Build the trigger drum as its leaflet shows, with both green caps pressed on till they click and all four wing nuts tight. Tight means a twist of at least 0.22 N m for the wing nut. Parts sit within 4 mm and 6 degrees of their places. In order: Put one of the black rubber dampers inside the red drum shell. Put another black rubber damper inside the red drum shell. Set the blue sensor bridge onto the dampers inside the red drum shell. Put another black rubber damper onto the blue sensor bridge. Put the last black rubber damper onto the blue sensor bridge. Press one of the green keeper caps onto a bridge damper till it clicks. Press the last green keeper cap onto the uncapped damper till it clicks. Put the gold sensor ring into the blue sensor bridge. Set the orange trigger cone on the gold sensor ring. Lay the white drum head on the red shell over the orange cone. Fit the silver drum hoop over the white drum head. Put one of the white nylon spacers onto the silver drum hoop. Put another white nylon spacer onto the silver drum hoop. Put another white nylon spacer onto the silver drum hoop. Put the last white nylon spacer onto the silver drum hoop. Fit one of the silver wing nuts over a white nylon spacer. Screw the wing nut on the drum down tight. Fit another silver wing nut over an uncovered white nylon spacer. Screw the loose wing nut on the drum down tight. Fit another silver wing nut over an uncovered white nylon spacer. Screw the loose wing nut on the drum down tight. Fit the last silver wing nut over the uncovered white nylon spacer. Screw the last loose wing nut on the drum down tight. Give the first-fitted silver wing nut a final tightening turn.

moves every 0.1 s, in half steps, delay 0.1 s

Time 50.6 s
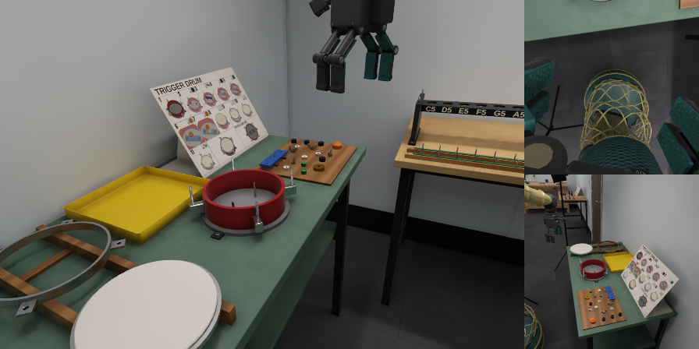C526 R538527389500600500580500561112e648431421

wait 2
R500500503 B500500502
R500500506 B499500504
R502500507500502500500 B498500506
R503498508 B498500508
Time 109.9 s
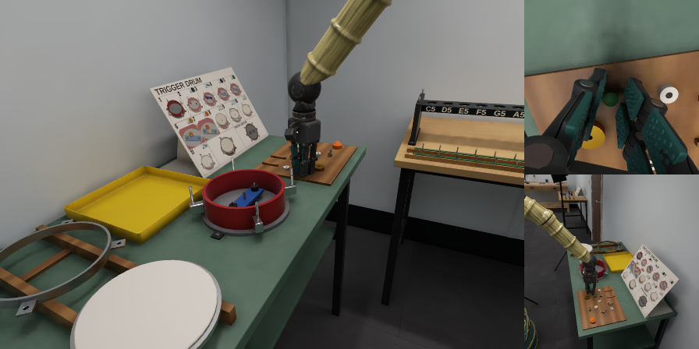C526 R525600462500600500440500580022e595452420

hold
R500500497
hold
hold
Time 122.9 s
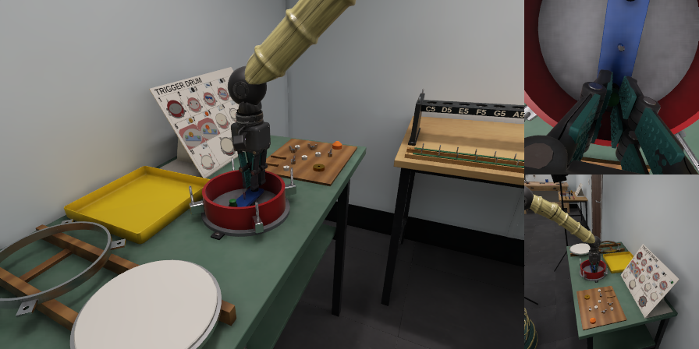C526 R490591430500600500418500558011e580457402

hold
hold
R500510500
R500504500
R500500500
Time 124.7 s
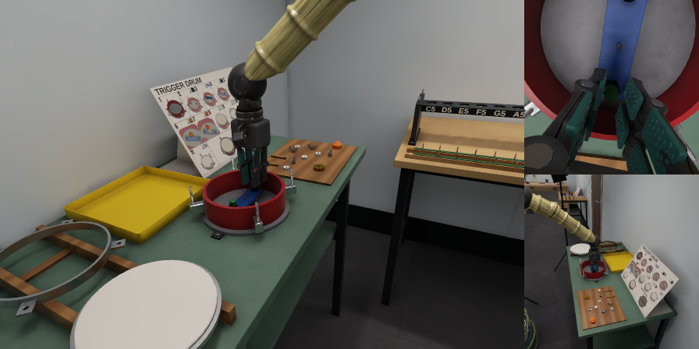C526 R490588431500600500418500558022e581456401

R539430529
R559446548
R574474562
R581492568e551474536
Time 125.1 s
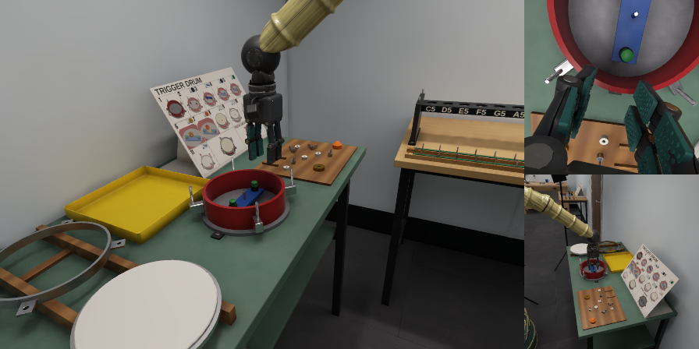C526 R500575438499600500418499558043e591448404

R581498568
R581498568
R581500568
R581506568
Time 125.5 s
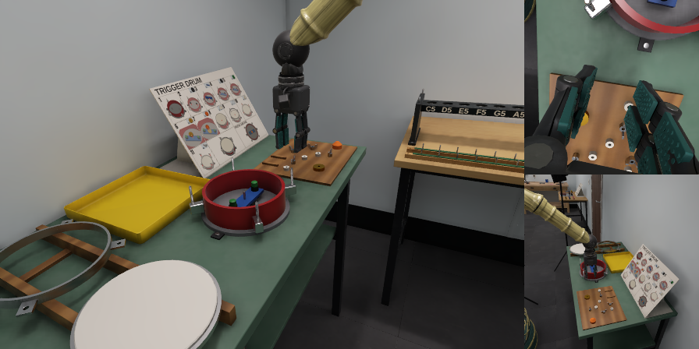C526 R518575453499600500418499558043e603442413

R578512566
R566532555
R551550545
R529558525
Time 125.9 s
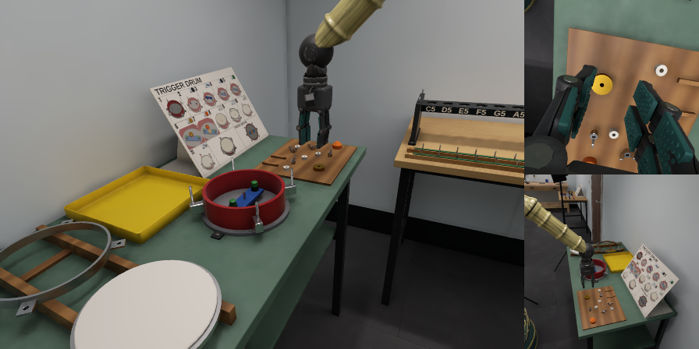C526 R534580466499600500418500558043e613441423

R511550509
R503532500e479514500
R501516498e484506494
R500506497e491502498
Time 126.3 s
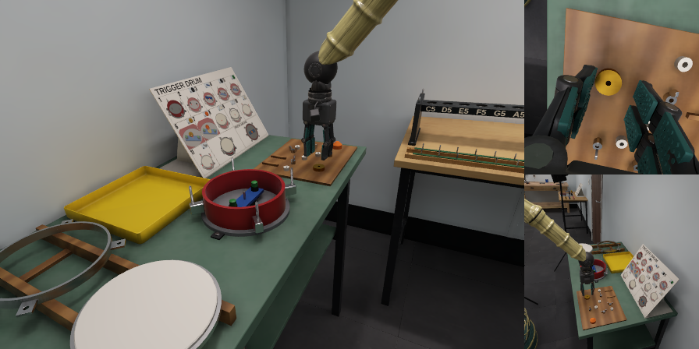C526 R536589469500600500418500557043e611445427

Re497502500
hold
hold
hold
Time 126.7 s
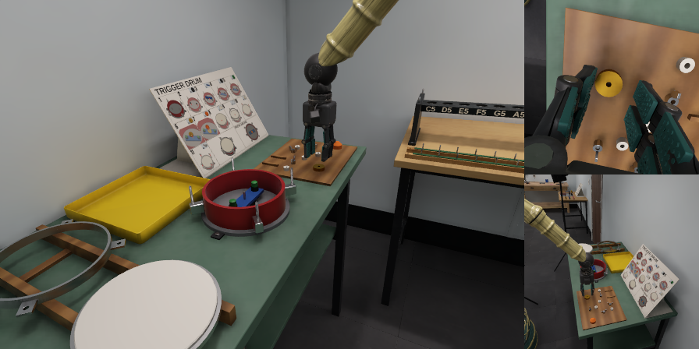C526 R536590469500600500418500558043e610445426

hold
R501512498
R503526497
R503536497
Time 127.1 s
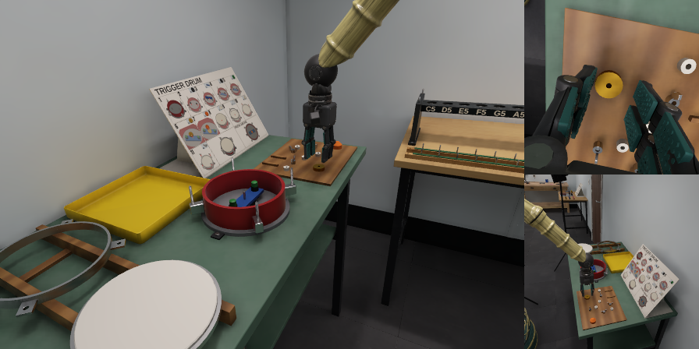C526 R536592468500600500418500558043e609446427

R503538497
R501532498
R500520500
R500508500
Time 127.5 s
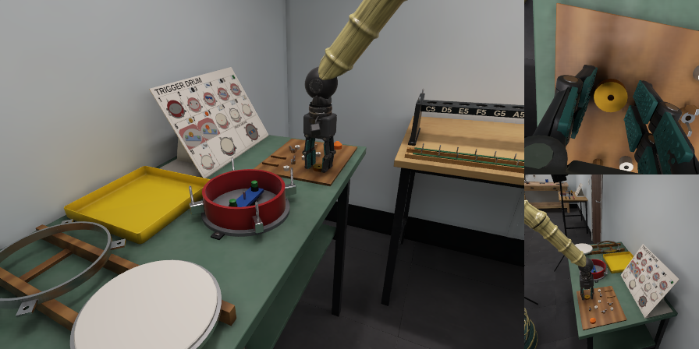C526 R537599468500600500418500558043e606449429

hold
hold
R500500500500500500460
R500500500500500500460
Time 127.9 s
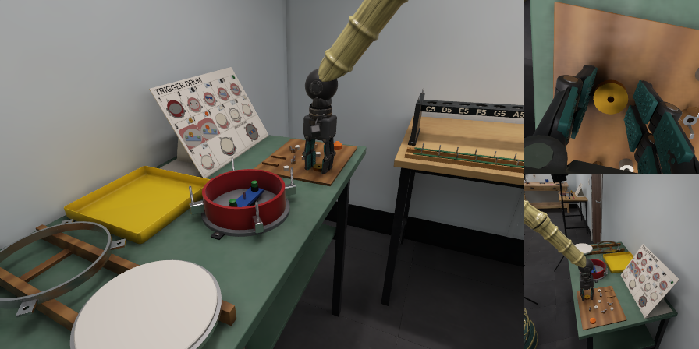C526 R537600468500600500418500558043e606450429

R500500500500500500460
R500500500500500500468
hold
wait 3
R500482497
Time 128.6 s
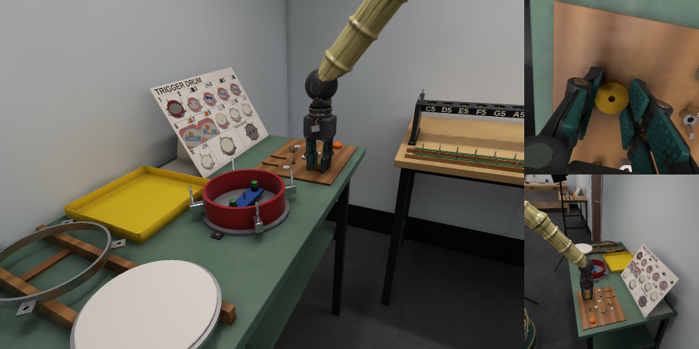C526 R537600468500600500418500558031e606450429

R500460497
R501432498
R498412496
R480412480
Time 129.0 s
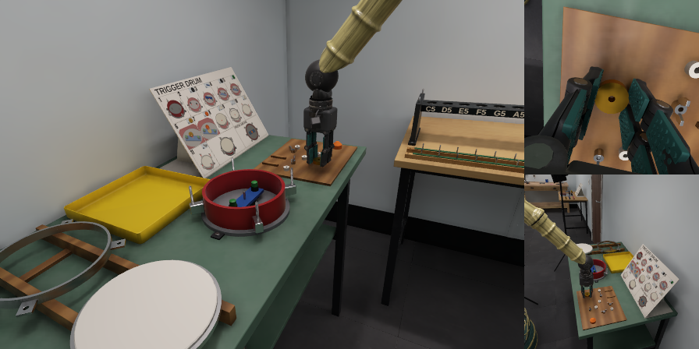C526 R537592468500600500418500558031e610446427

R459426462
R441452446
R429474435e458498450
R426492430
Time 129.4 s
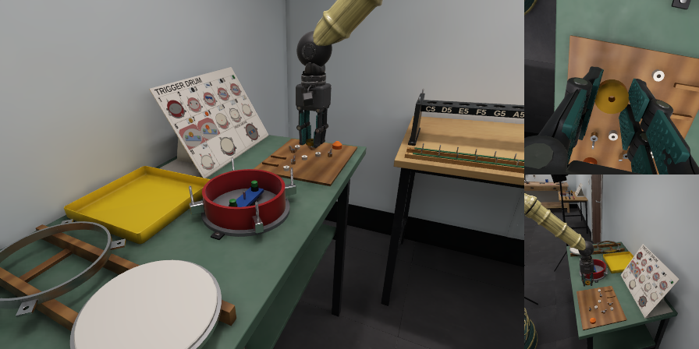C526 R529576461500600500418500558031e611440419

R424498429
R426500430
R426498430
R427500428
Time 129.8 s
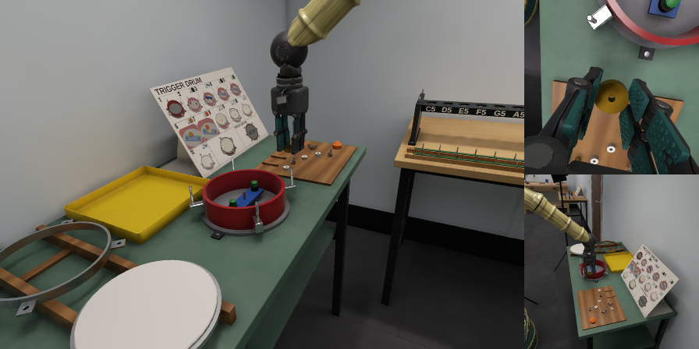C526 R512575446500600500418500558031e600442409

R424500429500500500500
R424502429
R427508431e450528457
R435522438e449534461
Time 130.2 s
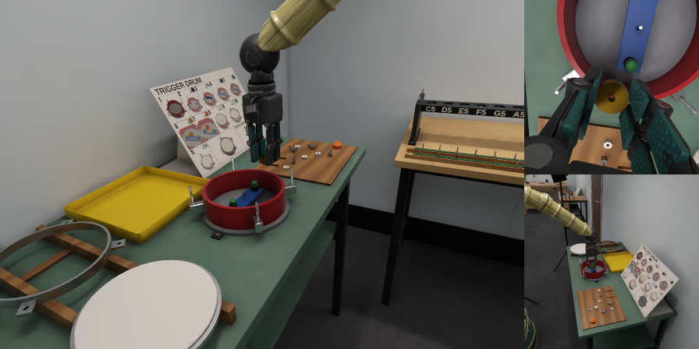C526 R496575431501600500418500558031e589447400

R444538449
R465546470
R486542488
R500528497
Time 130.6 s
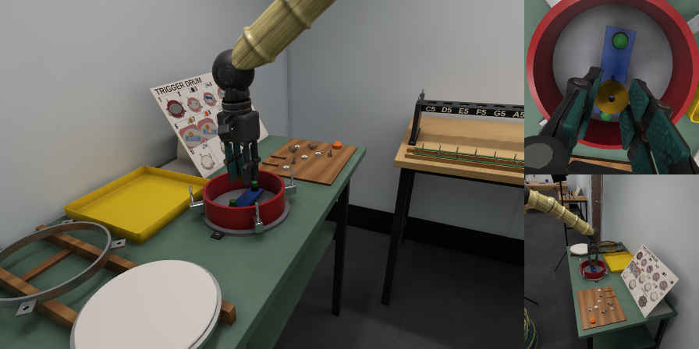C526 R484582420501600500418500558031e579455394

R501514498
R500506500
hold
hold
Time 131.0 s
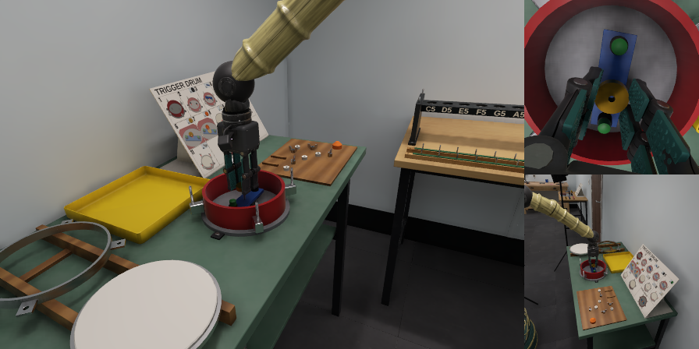C526 R484587419500600500418500558031e577457394

hold
hold
R501504498
R501510498
R501516498
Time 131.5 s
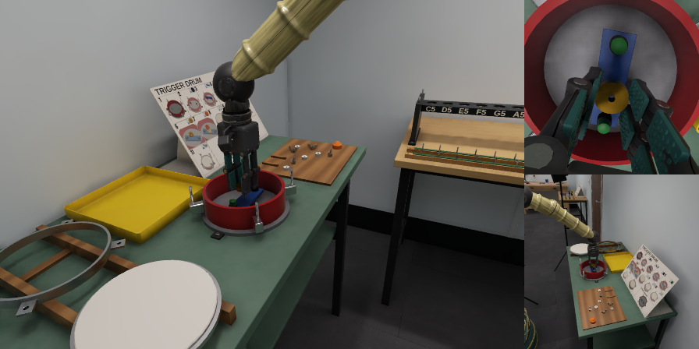C526 R484587419500600500418500558031e577457394

R501518498
R500512500
R500504500
hold
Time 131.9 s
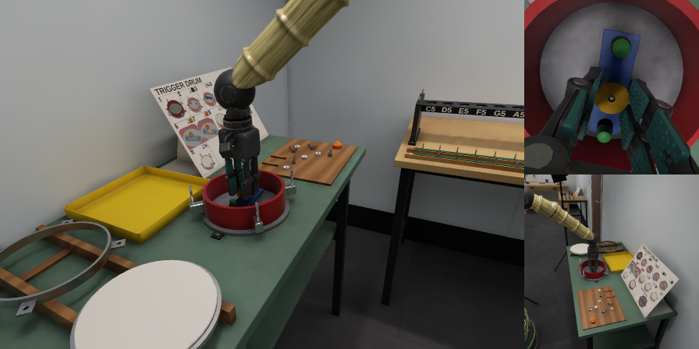C526 R484591419500600500418500558031e576458395

hold
R500508500
R500516500
R500518500
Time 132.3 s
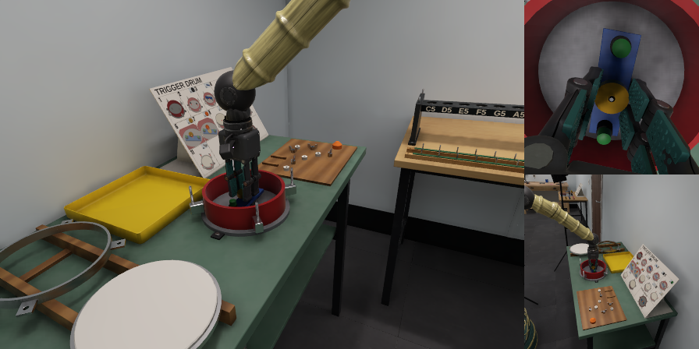C526 R484592419500600500418500558031e576459395

R501514498500500500512
R501506498
hold
hold
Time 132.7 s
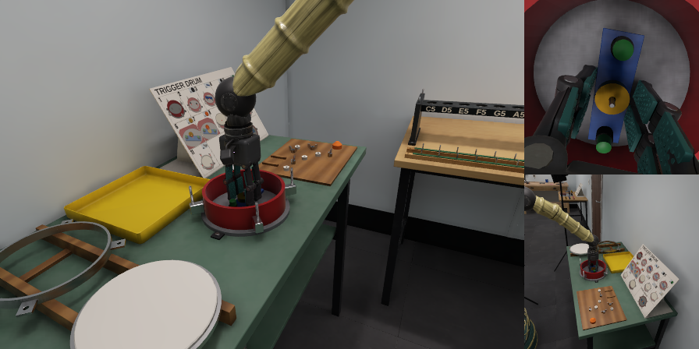C526 R484594419500600500418500558043e575460395

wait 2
R500480500
R502458501
R508430507
R517418517500500500497
